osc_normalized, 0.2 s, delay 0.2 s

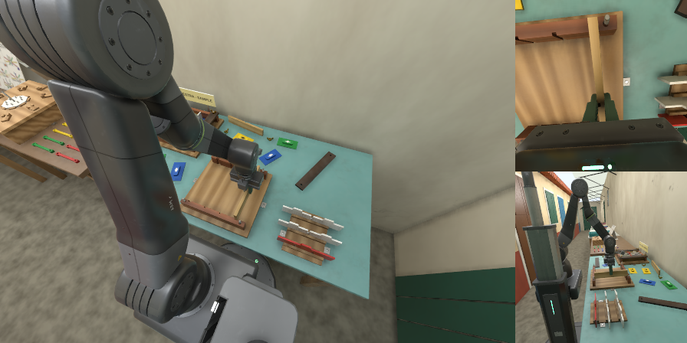R 11 -355 97, 1 0 -100, -100 0 -1, 11. Base. Head -68 56. Camera -145 -68 710, 21 -52 -83, -93 -37 0

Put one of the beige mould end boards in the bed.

[0.000, 0.002, -0.011, 0.000, 0.000, 0.000, 1.00, 0.000, 0.000, 0.000, 0.000, 0.000]
